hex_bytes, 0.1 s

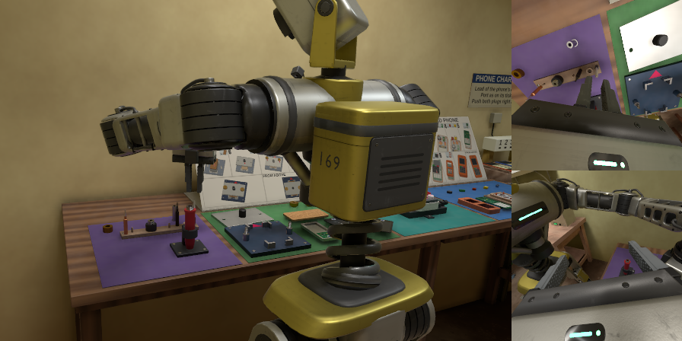R 52 126 1027, -59 23 -78, -81 -8 59, 110. L -154 335 1126, 0 100 0, 100 0 -9, 18. Base. Camera 452, 1 24 97, 100 -5 0

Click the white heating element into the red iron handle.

80080080080080080000080080087B800800800D5C800800800
